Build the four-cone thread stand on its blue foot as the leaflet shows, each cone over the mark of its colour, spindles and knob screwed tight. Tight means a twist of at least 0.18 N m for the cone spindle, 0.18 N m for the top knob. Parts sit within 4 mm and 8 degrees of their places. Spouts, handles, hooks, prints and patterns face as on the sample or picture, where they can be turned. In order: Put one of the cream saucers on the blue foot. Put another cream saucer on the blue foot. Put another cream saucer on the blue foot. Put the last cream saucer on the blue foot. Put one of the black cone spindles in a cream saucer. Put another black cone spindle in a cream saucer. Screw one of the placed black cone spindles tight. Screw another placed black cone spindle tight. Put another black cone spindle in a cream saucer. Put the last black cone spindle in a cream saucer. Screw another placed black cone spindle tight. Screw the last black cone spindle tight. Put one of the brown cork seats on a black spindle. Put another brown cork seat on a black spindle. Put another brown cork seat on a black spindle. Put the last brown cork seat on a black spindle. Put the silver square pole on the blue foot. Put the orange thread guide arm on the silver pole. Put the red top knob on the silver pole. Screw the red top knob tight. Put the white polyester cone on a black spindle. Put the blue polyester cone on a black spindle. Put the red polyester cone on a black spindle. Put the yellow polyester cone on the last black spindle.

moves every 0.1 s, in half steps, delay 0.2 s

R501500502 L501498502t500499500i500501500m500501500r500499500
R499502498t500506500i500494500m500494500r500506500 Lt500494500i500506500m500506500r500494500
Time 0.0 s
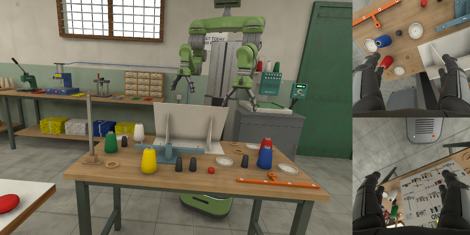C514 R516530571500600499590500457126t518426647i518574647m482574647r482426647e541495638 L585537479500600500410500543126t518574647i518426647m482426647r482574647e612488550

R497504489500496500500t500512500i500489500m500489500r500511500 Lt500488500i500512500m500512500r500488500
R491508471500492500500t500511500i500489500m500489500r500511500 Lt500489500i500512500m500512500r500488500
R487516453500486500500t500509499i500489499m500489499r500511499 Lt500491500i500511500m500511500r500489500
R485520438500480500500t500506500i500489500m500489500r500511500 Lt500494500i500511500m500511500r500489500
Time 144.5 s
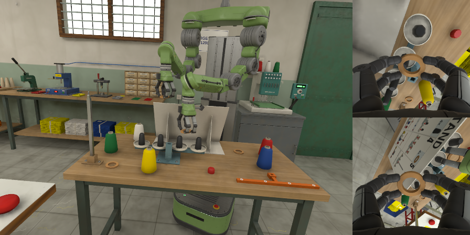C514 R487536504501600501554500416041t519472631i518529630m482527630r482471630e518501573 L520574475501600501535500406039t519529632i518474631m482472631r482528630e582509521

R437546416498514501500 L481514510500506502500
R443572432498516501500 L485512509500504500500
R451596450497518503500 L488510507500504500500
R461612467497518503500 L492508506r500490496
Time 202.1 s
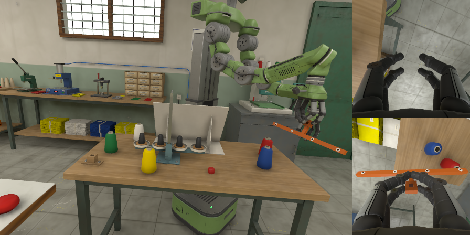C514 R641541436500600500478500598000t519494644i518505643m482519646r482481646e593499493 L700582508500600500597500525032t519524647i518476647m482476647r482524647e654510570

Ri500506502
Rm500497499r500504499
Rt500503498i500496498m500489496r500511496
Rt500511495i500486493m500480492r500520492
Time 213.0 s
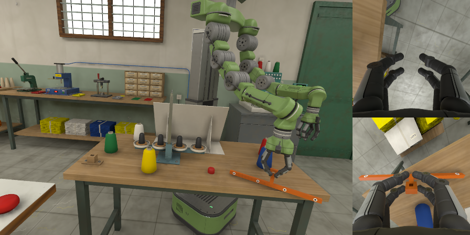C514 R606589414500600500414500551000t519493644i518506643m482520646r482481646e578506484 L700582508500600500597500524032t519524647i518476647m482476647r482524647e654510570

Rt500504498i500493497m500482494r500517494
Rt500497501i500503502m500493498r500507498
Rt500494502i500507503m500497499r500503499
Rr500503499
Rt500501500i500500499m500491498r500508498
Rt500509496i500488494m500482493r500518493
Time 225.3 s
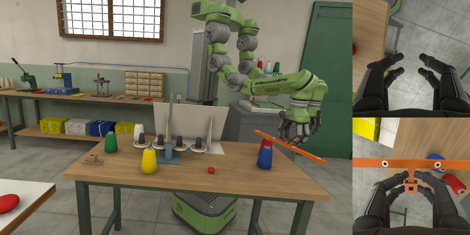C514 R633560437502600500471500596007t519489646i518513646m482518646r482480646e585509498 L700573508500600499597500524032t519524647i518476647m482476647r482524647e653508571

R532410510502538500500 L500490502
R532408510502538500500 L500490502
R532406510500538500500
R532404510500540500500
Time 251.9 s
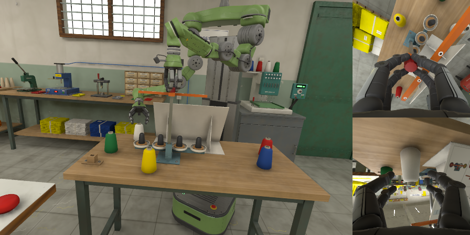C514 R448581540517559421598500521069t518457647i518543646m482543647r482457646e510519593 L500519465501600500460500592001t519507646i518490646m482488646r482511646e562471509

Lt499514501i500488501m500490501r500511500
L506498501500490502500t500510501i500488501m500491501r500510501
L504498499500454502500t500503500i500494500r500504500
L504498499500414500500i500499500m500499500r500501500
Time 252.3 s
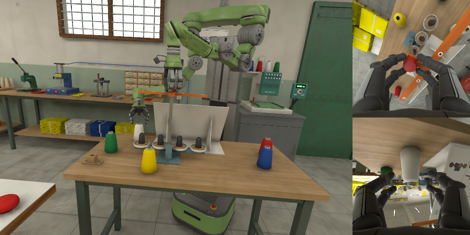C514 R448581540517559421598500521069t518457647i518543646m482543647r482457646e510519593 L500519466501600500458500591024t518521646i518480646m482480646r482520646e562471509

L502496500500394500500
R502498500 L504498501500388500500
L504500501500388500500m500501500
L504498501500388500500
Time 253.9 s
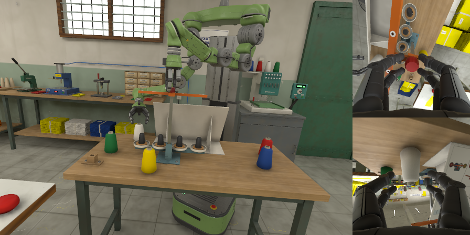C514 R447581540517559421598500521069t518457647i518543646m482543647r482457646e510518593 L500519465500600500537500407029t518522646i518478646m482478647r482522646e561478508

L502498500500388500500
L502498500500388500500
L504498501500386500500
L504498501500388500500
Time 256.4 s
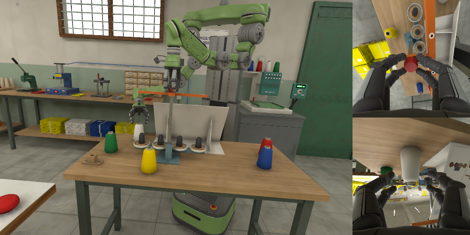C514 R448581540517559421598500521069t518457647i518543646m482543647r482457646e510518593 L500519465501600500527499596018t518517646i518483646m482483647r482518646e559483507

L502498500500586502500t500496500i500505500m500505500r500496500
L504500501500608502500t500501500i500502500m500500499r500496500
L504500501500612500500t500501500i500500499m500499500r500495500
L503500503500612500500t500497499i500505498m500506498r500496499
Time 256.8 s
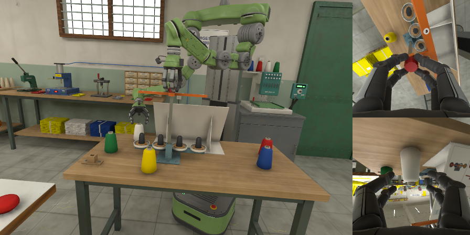C514 R447581540517559421598500521069t518457647i518543646m482543647r482457646e510518593 L500519465500600500562500578010t519513647i518487647m482488647r482514647e560481507

L503498503500612500500t500492497i500510496m500512496r500493496
L504498501500612500500t500490496i500515494m500516494r500488494
L504498501502612500500i500515494m500513494r500488494
L503498503502612500500i500513495m500511495
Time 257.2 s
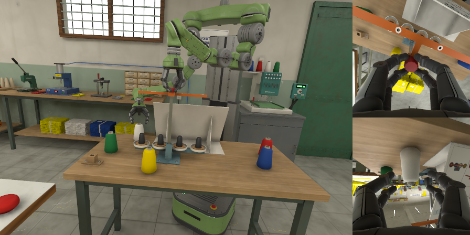C514 R448581540517559421598500521069t518457647i518543646m482543647r482457646e510518593 L500519465500600500599500510007t519511646i518488646m482489646r482512646e561478508

L503496503500614500500r500489496
L504496501500614502500
L504496501500612502500
L504496501500612502500
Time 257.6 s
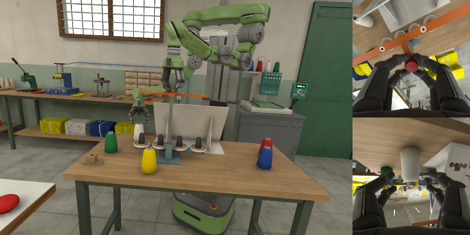C514 R448581540517559421598500521069t518457647i518543646m482543647r482457646e510518593 L500519465501600501577500436006t519511646i518489646m482491646r482511645e562474508

L502496500500612500500
L502496500500612500500e498492500
L502496500500612502500e498502500
L504498501500612502500e500506500
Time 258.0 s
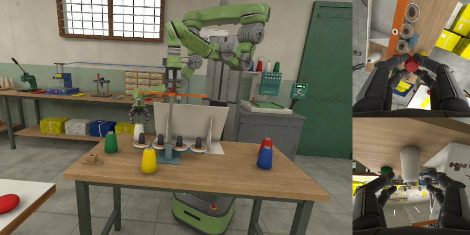C514 R448581540517559421598500521069t518457647i518543646m482543647r482457646e510518593 L500519465501600501517501402006t519511646i518489646m482491646r482511646e562471509

L504498501500614500500
L503498503500612500500e498498500
Re496498499 L503498503500614502500e499504498
L503498503501614502500e500504498
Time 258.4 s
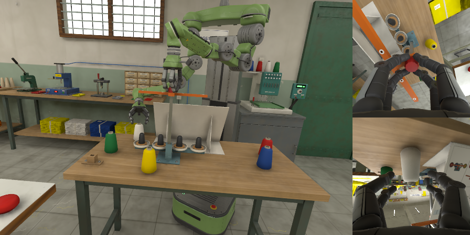C514 R448581540517559421598500521069t518457647i518543646m482543647r482457646e510519593 L500519465501600500434501425006t519511646i518489646m482491646r482511646e562470509

L504496501500612500500e500498498
L504496501500612500500e499500498
L504496501500612500500
Re498498500 L504496501502612500500e499500498
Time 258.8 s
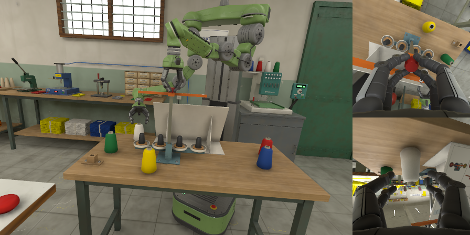C514 R448581540517559421598500521069t518457647i518543646m482543647r482457646e510518593 L500519465501600500400501495006t519511646i518489646m482491646r482511646e562471509

L504496501502614500500e499504498
L504496501501612502500
L504496501500604502500
L503496503500568500500
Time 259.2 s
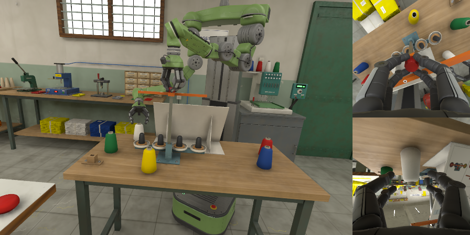C514 R447581540517559421598500521069t518457647i518543646m482543647r482457646e510518593 L500519465501600500427500568006t519511646i518489646m482491646r482511646e562471509

L503496503500530500500t499492497i501512495m501510496r501490496
hold
hold
Li501513494m501511495r501490496
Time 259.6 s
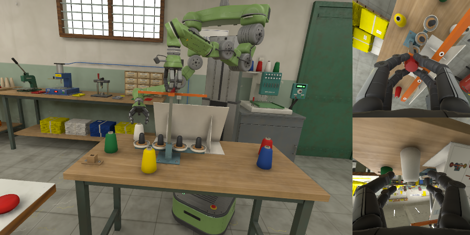C514 R447581540517559421598500521069t518457647i518543646m482543647r482457646e510518593 L500519465500600500460500592006t519511646i518489646m482491646r482511646e563469509

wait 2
L503494503
Li501513495m501511495r501491496
Li501513495m501511495r501491496
Li501513494m501511495r501491496
Li501513494m501511495r501491496
Lt499496498i501507497m501506497r501495498
L503496503500498500500t500500499i500500501m500501500r500499500
Lt500501500i500499500m500499500r500501500
Lt500502500i500499500m500499500r500502500
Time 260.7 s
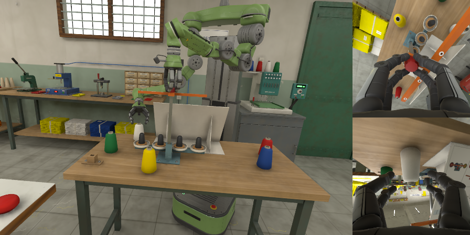C514 R447581540517559421598500521069t518457647i518543646m482543647r482457646e510518593 L500519465500600500459500591007t519512646i518488647m482490646r482511646e563469509

Lt500502500i500498499m500498499r500502499
L504498501500498500500t500503500i500498499m500498499r500503500
L504498501500474500500t499508500i500491499m500490499r500510500
L504498501500432500500i500490500m500489500r500509501
L504498501500402500500i500490500m500490500r500506501
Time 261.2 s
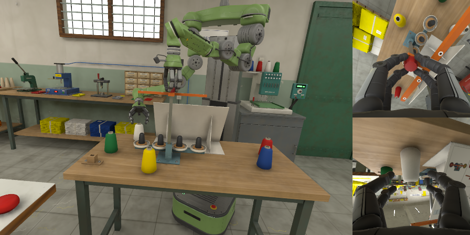C514 R447581540517559421598500521069t518457647i518543646m482543647r482457646e510518593 L500519465500600500457500590013t519515646i518485646m482486646r482514646e562469509

L504500501500390500500i500497500m500496500
L504500501500388500500m500501500
L504500501500388500500t500501501i500502501
L504498501500388500500
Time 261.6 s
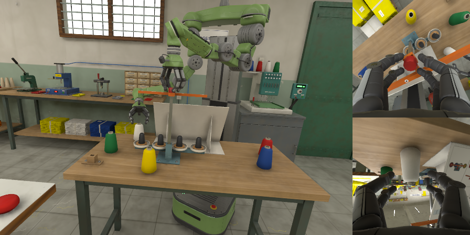C514 R448581540517559421598500521069t518457647i518543646m482543647r482457646e510518593 L500519465500600500414500552029t519521646i518476646m482476646r482522647e562472509

L504498501500388500500i500501500
L502498500500386500500
L502498500500388498500e493506496
L504498501500388498500e497496497
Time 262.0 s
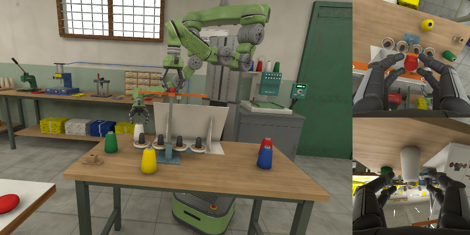C514 R447581540517559421598500521069t518457647i518543646m482543647r482457646e510518593 L500519465500600500406500465028t519522647i518478647m482478646r482522647e561478508

L504498501500388500500e498498500
L504500501500388500500e498502500
L504498501500388500500e497500497
L504498501500388500500e496498499
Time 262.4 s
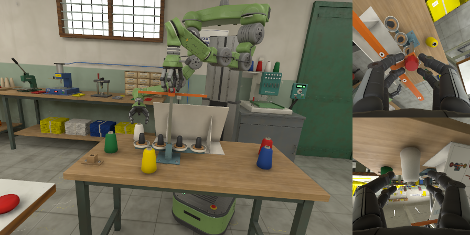C514 R448581540517559421598500521069t518457647i518543646m482543647r482457646e510518593 L500519465500600500460500408028t519522647i518478646m482478646r482522647e561478508

L504498501500388500500e498500500
L504498501500388500500e498500500
L502498500500386500500e498498500
L502498500500388500500e498498500
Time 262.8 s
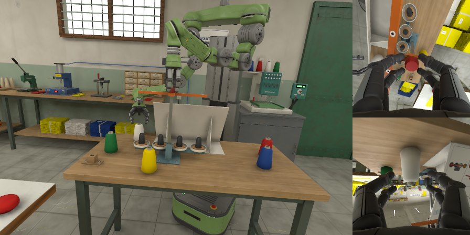C514 R448581540517559421598500521069t518457647i518543646m482543647r482457646e510518593 L500519465500600500537500407028t519522647i518478646m482478646r482522647e561478508

L504498501500388500500e498500500
L504498501500388500500e498500500
L504498501500388500500e498500500
L504500501500388500500e498500500
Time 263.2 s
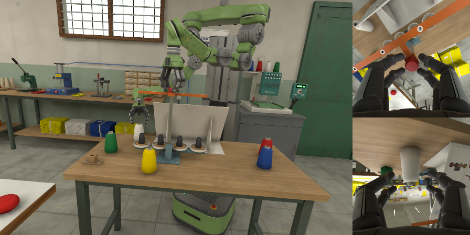C514 R447581540517559421598500521069t518457647i518543646m482543647r482457646e510518593 L500519465500600500593500462028t519522647i518478646m482478646r482522647e561478508

L504500501500388500500e499500498
L504498501500388500500e499500498
L504498501500388500500e498500500
L504498501500388500500
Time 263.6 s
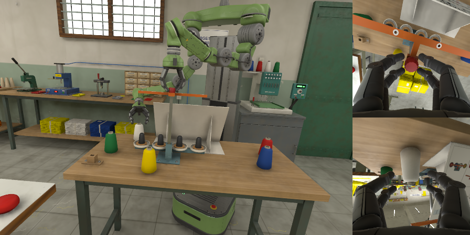C514 R448581540517559421598500521069t518457647i518543646m482543647r482457646e510518593 L500519465500600501592499540028t519522647i518478646m482478646r482522647e561478508

L504498501500386500500
L502498500500412500500
L502498500500454500500
L504500501
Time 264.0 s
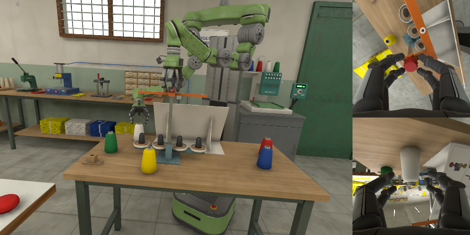C514 R448581540517559421598500521069t518457647i518543646m482543647r482457646e510518593 L500519465500600501536499593028t519522647i518478646m482478646r482522647e560481507

hold
hold
hold
hold
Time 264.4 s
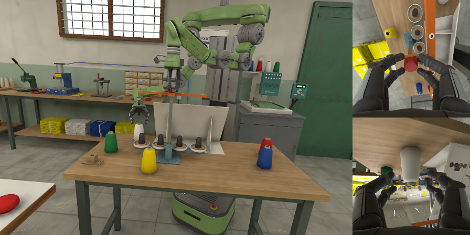C514 R448581540517559421598500521069t518457647i518543646m482543647r482457646e510518593 L500519465500600501526499597028t519522647i518478646m482478646r482522647e560481507

L502500499
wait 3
Lt500494500i500505501m500504501r500494500
Li500505501
Lt500494500i500505500m500505500
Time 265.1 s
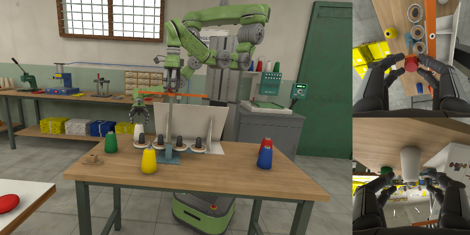C514 R447581540517559421598500521069t518457647i518543646m482543647r482457646e510518593 L500519465500600501526499597028t519522647i518478646m482478646r482522647e560481507

L504498501500502500500t500494500i500507500m500506500r500494500
Lt500494500i500507500m500506500r500494500
Re498502500 L504498501500510500500t500494500i500506500m500506500r500494500e501492502
Re498504500 L504500501500546500500m500501499r500499499e503486503
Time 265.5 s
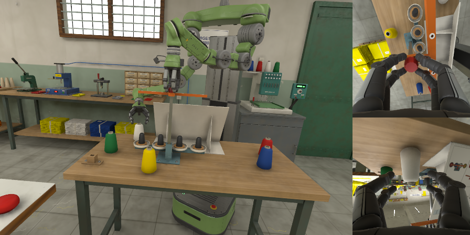C514 R448581540517559421598500521069t518457647i518543646m482543647r482457646e510518593 L500519465500600501526499596016t519515647i518483647m482483647r482516647e560481507

L504500501500584502500t500496498i500507497m500506497r500494497
L504500501500608502500t500494497i500512495m500511496r500489495
L504498501500612500500t500492496i500515493m500514494r500485494
L504498501500612500500m500513495r500487495
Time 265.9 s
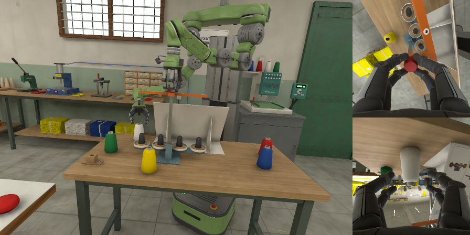C514 R448581540517559421598500521069t518457647i518543646m482543647r482457646e510518593 L500519465500600501554499584007t519510647i518487648m482486647r482513647e560479507

Re498502500 L504498501500612500500m500511495e503472503
L504496501500612502500
L503496503500612502500
L503496503500612500500
